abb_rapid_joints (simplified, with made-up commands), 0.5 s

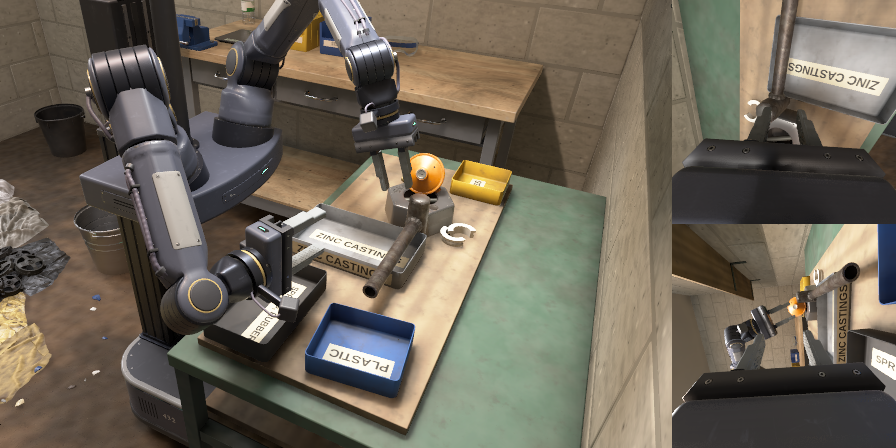R joints 34 48 -11 69 67 105 -42, 522 -340 1055, 26 96 -2, -1 -1 -100, 56. L joints -33 52 5 70 -37 57 -33, 565 -87 1034, 33 -3 -94, -94 -7 -33, 36. Torso joints 550. Base. Camera 812 -927 1501, -34 77 -55, 90 43 4
T_ROB_R: MoveAbsJ [34.4,48.4,-11.5,69.5,66.8,105.2,-42.2], v10, fine, tool0;
T_ROB_R: g_MoveTo 55.6;
T_ROB_L: MoveAbsJ [-33.2,52.3,5.5,70.3,-36.7,57.4,-33.3], v10, fine, tool0;
T_ROB_L: g_MoveTo 35.9;
Set_torso [550.5];
Set_base [0.0,0.0,0.0];

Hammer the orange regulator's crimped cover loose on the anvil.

T_ROB_L: MoveAbsJ [-35.7,54.9,4.9,67.7,-39.3,57.6,-34.8], v40, fine, tool0;
